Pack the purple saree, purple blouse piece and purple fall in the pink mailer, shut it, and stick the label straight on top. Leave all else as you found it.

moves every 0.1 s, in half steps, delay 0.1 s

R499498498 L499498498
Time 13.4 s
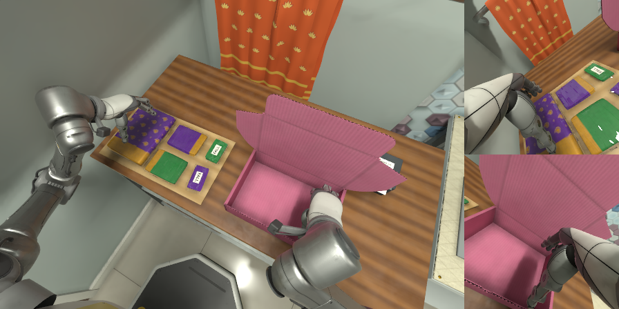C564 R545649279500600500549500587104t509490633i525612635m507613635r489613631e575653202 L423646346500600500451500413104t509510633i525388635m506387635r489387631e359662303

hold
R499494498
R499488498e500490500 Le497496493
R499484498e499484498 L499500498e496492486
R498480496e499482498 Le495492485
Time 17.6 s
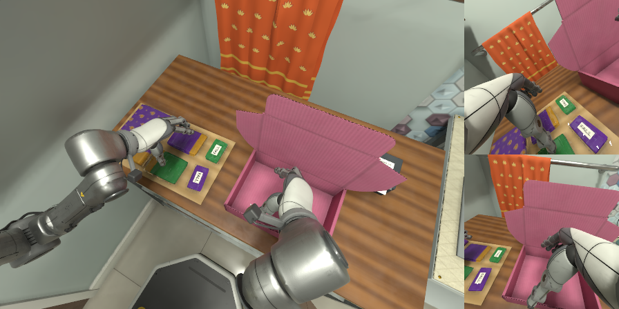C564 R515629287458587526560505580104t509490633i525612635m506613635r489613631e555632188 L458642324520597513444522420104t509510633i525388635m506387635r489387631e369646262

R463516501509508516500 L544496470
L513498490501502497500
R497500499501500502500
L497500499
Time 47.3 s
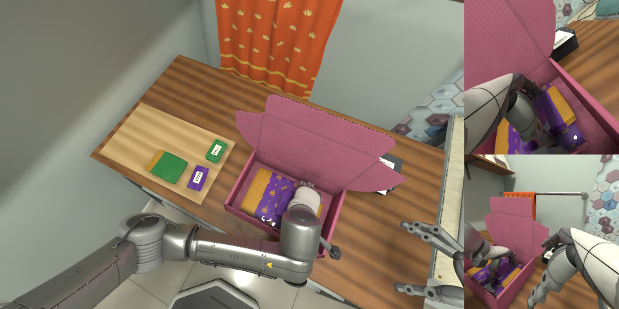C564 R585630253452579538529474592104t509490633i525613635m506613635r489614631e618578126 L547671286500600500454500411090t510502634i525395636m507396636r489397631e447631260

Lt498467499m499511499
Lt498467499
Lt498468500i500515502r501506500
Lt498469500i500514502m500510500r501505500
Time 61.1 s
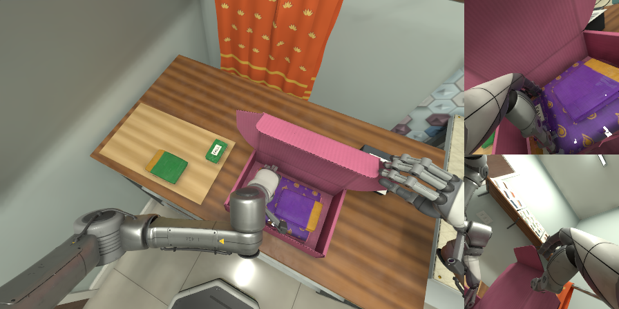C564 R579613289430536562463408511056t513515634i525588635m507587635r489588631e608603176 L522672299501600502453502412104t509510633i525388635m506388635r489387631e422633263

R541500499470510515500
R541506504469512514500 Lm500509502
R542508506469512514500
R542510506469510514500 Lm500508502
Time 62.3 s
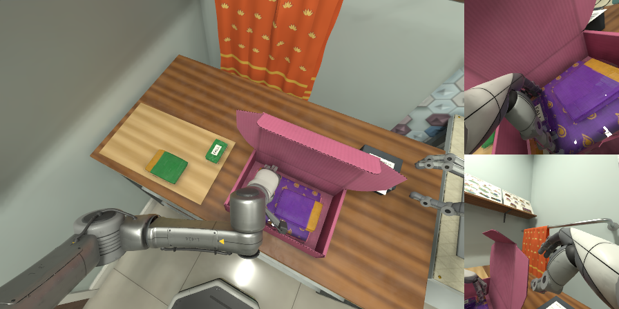C564 R601624291430555546501437577057t513515634i525588635m507588635r489588631e615591170 L522672299501600502454503412104t509510633i525388635m506388635r489387631e422633263

R485558500467514504500 Lt500498500
R482564499469512503500
R474562492475508502500 Lt500497501m500507502
R465548476487504501500
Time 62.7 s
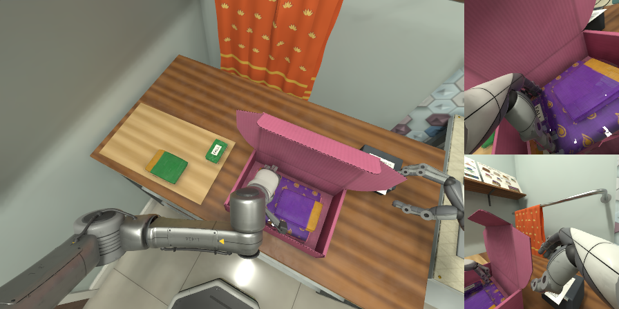C564 R598638290432562538512459590057t513515634i525588635m507588635r489588631e616590170 L522672299501600502453502412104t509509633i525388635m506388635r489387631e422633263

R461532460496502500500i500499500
R462516449 Lt500497500
R460506450
R455504457
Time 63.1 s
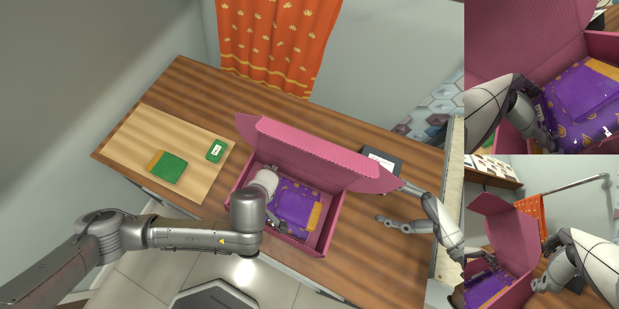C564 R591646283432564535514464592057t513515634i525588635m507588635r489588631e616593162 L522672299501600502454502411104t509508633i525388635m506388635r489387631e422633263

R443502470 Lm501507502
R435496487
R434492503 L495512498m501506502
R435488522i502498500
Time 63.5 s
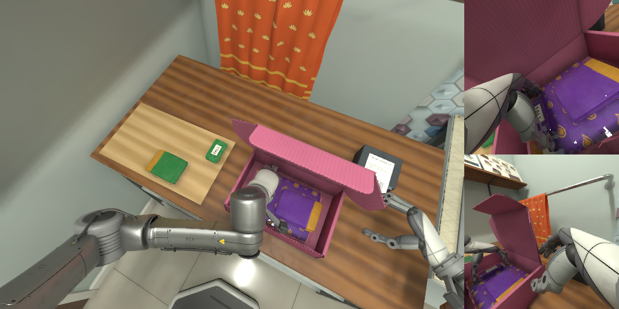C564 R581647276432565535515465592057t513514634i524588635m507588635r489588631e615596154 L522672299501600502454502411103t509507633i525388635m506388636r489387631e422633263

R442488536
R451490548
R465492544i502501500 Lm501505501
R480494524
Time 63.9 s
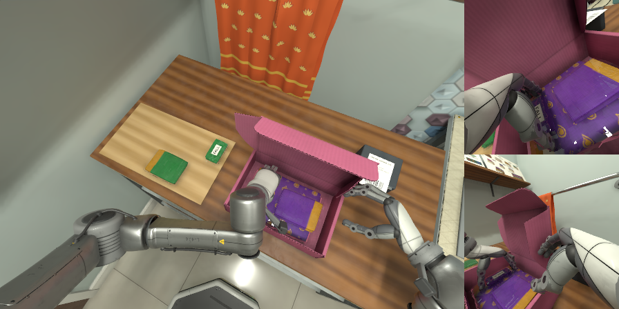C564 R569645283432564535514464592055t513514634i525584635m507588635r489588631e613599160 L522672299501600502454503411103t509507633i525388635m506388636r489387631e422633263

Ri500502500
hold
Ri499501500m501502501
hold
Rm501503501
Lm501504501
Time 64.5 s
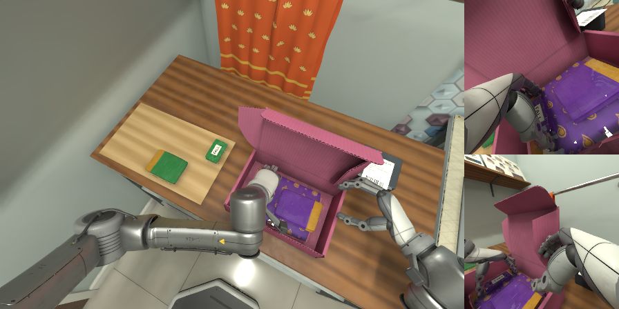C564 R567644285432564536514464592056t513514634i525587635m506586635r489588631e613600162 L522672299501600502454502411103t509507633i525388635m507388635r489387631e422633263

hold
Rm501503500
Rm501504500
R490500493m500501500r500498500 L496502495t501494502i500504501m500505501r500502500
R473500459t500505500i499497500m500498500 L495462493t501491501i500507500m500507500r500506500
R459500431499500498500t501510499i499495500m500496500r500499500 L490416493t502490500i500510500m500510500r500509500e506478528
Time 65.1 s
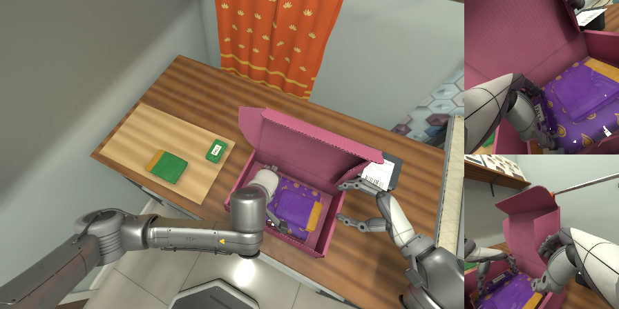C564 R566645284432564535514464592056t513515634i525587635m506587635r489587631e613600162 L522671299500600501454501411097t510504634i524390635m507390636r489388631e422633263

R454500439492506492500t501512499i500494500m500496500 L483392496497502497500t501491500i500510500m500509500r500510500e496470537
R457502466485512485500t500497500i500501500m500501500 L470398507496504491500t501492500i500510500m500509500r500510500
R463506496479516481500 L450428531492510482500t501491500i500510500m500510500r500510500
R471506515478516479500i500504500m500503500 L431460548488514473500t502491500i500510500m500511500r500511500
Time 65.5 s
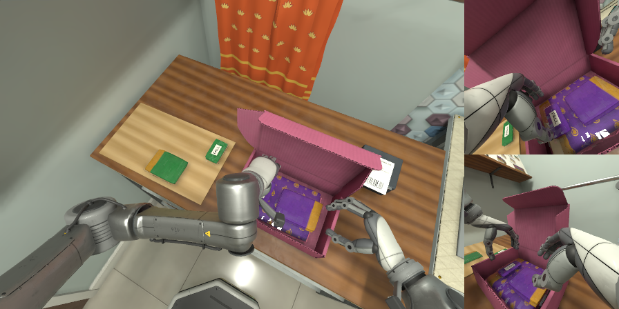C564 R557646273440572534518471594046t514521634i525583635m506584635r489586631e613601152 L518650300506600499452502413073t512492634i524404635m507402635r489401631e420629268

R475506522477516477500m500502500 L421480554488516468500t501497500i500505500m500510500r500511500
R477506523475518478500m500502500 L421490554489516465500t500497500i500505500m500505500r500505500
R478506520476518480500m500501500 L425494553489516465500t500501500i500501500m499500500r500504500e388470484
R477506521477516477500m500499500 L425496553489514465500t501486498i500508499m500503499e397460488
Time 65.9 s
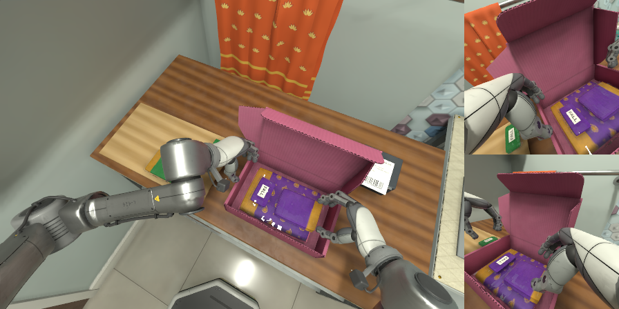C564 R553648278456585528528484595054t513516634i525586635m506587635r489586631e615596163 L503647311528595488442506419057t513486634i524412635m507413635r489412631e396625267

R477508523477516477500 L423496553489514465500t500500499i500501500m500502500e406454491
R477512523477518477500 L426498556489516465500t500497500i500503500
R477518523477518477500 L438500562489516465500t499505501i500498501
R479530522478516479500 L453500573492514466500
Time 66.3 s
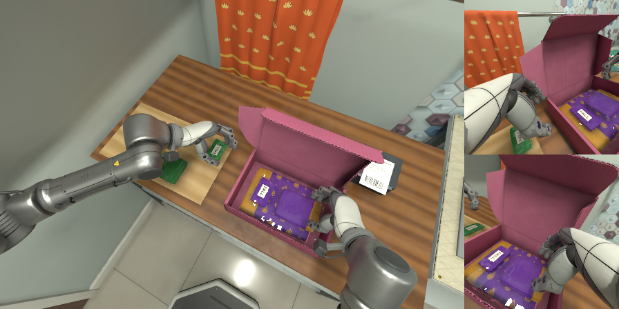C564 R549651282474595517539494592053t513516634i525586635m506586635r489586631e612593181 L488646322548584475435515426051t513482634i524415635m506414635r489414631e376614266

R486556517483512486500 L477500591496514467500e525478537
R491578508490506491500 L505500596501514467500
R498572501496502495500e473534514 L539500568502514471500
R501550497 L555500531501510478500
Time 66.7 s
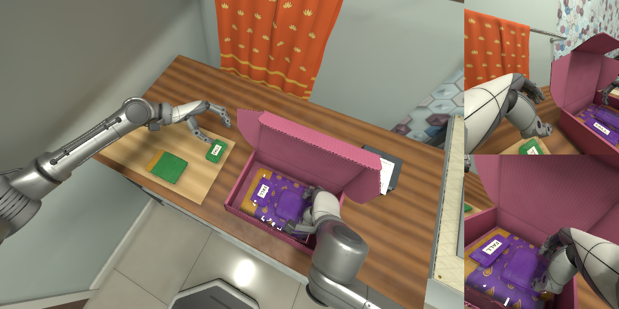C564 R547665285484598508546500589053t513516634i525586635m506586635r489586631e604598193 L487646341564569467433530433053t513484634i524414636m506414635r489414631e380610273

R500522496 L549498483501504488500
L530498448
R498510495498500501500m500502501 L501500436
L483504436500500500500
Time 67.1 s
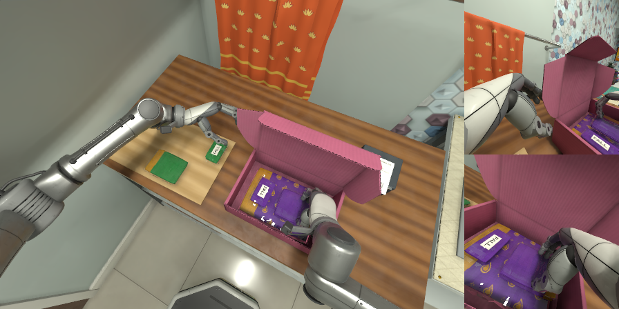C564 R547668285485598509546499589052t513517634i525586635m507585634r489587631e602601193 L495646336568564465433536435053t513484634i524414636m506414635r489414631e388615273

Rm500501502 L485506437i501501499e457502473
Rt500499500 L500504435
Rr499499500 L520498437
R499510494m500502502 L539494444i501502500
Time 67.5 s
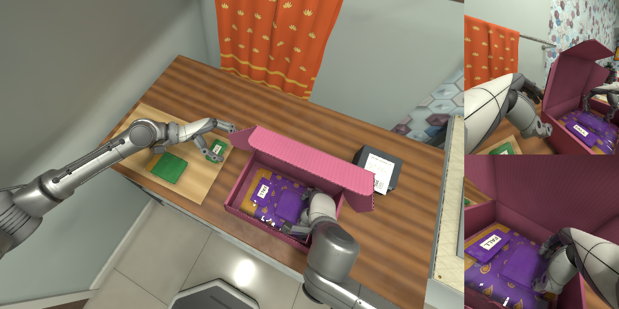C564 R547668286486599509546499589053t513516634i525586635m507584634r489586631e602601193 L493647323568564466433536435054t513484634i524413635m506414635r489414631e378615267

L552490455i502502500
Rm500503502 L560488467
Rr501500500 L566488482
Rm500503503 L565492493i501500501
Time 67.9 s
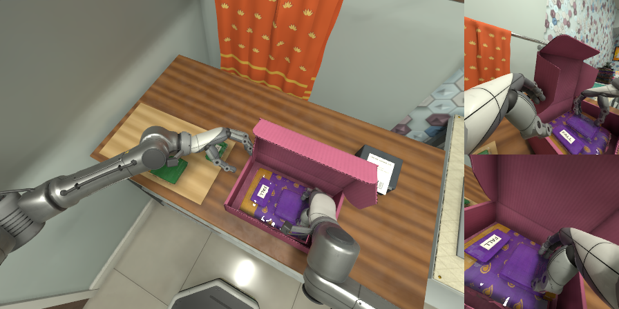C564 R547668285486599509546499589053t513516634i525586635m507585634r488586631e602601193 L504645315568564465433536435052t513484634i525416635m506414635r489414631e379616267

L541494499i501498501
Li500499501
Rm499504503 Li499499500
Lm501497500
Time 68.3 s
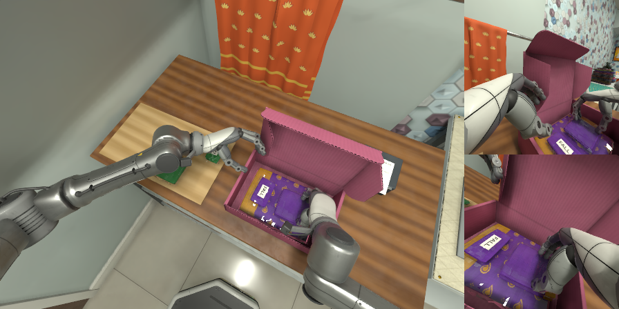C564 R547668286486599509546498589053t513516634i525586635m507585635r489586631e602601193 L510645315568564465433536435052t513484634i526415636m506416635r489414631e385618269

hold
R499502492m500504502 L496498500
R494466481 L456500504m501496501
R487426471m500503501e522462499 L419498514501500502500
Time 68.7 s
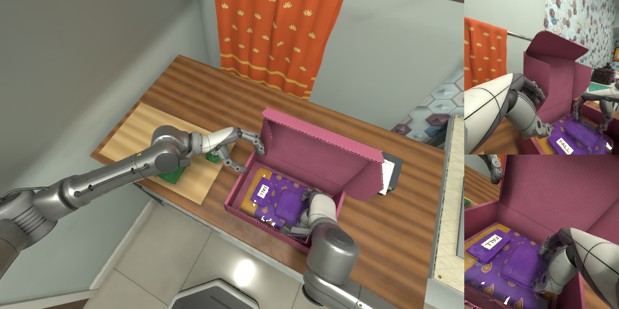C564 R547667284485599509546499589054t513516634i525586635m506588637r489586631e602601193 L508645315568564465433536435053t513484634i525415636m507414635r489414631e385618269

R483400466m500499499e527448501 L416478532500496504500m499500500
R490398463501500502500m500497498e529446496 L432458549500490511500i500499500
R514408457502498505500 L462446552499482518500m500502500
R540420452506496508500 L491436545501478522500m500501500
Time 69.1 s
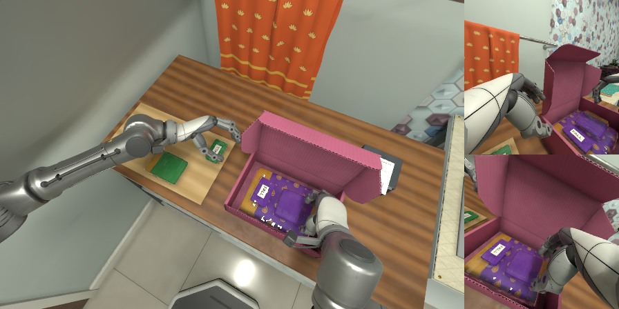C564 R544647277484598510546499589054t513516634i525586635m506587636r489586631e607592192 L492639324566568469435532431054t513484634i525414636m506413635r489414631e374610268

R566440447509494511500 L525430542507482521500
R583460444513492514500e552450379 L552430543512492517500
R591472445515492515500e542446370 L572438540517504510500
R594476450515494515500 L577450532517510504500
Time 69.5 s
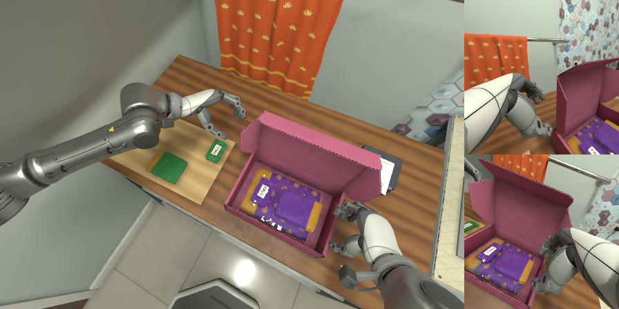C564 R559635267476596517542495591054t513516634i525586635m506586635r489586631e618581172 L498626335559578479437528427053t513484634i525414636m506414635r489414631e377603276

R595474458515494515500 L547472517512508501500
R593472472515492513500 L513490505504502500500
R580472513514490511500
R569472553515492509500 L497498497
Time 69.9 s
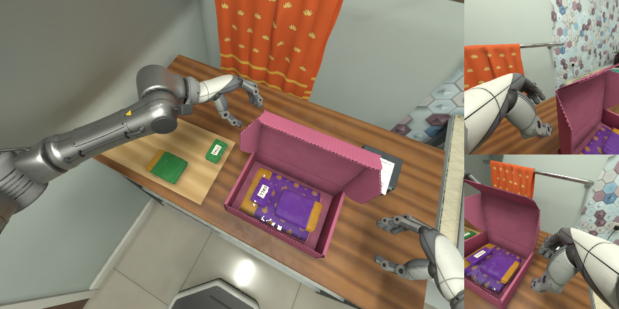C564 R579630260465590525538489592054t513516634i525586635m506586635r489586631e623569146 L507621338557580481434531432054t513484634i525414636m506414635r489414631e387600283

R559472579513492505500
R547474588512492503500e502486565
R530476589515490504500
R511476589517484504500
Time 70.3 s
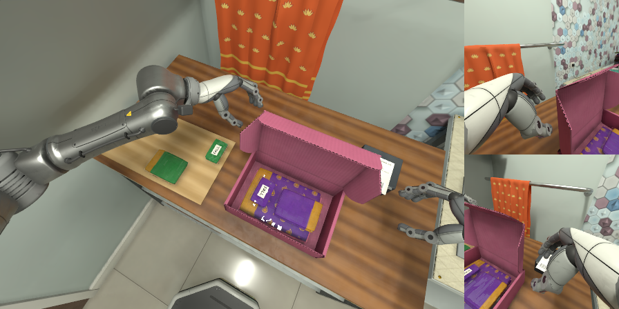C564 R591624278459586531531482593054t513516634i525586635m506586635r489586631e624565153 L507621338557580481434531432054t513484634i525414636m506414635r489414631e387601283

R485482585520480502500
R469488575522480501500
R475496542513486501500
R488496512
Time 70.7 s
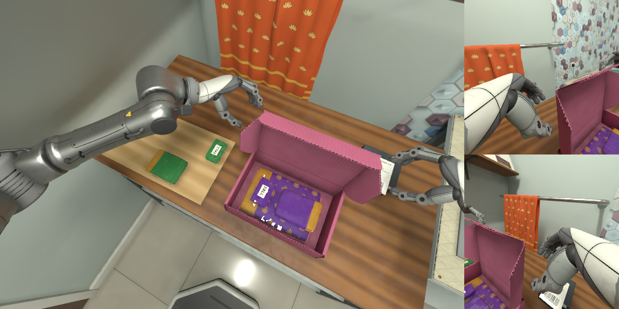C564 R588621295452580536518469593054t513516634i525586635m506586635r489586631e622566168 L507621338557580481434531432054t513484634i525414636m506414635r489414631e387601283

hold
hold
hold
R498500501
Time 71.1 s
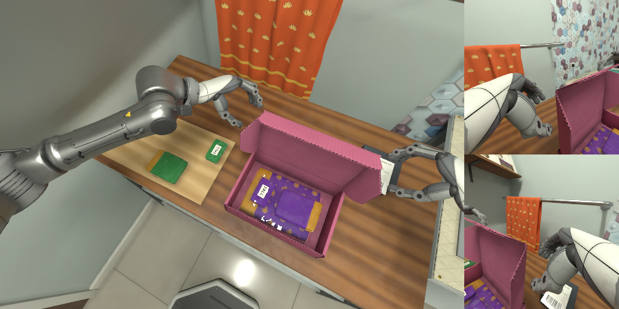C564 R588621296451580536517469593054t513516634i525586635m506586635r489586631e622566170 L507621338557580481434532432054t513484634i525414636m506414635r489414631e387601283

R499502503 L500500500
L502500499
L501500497
hold
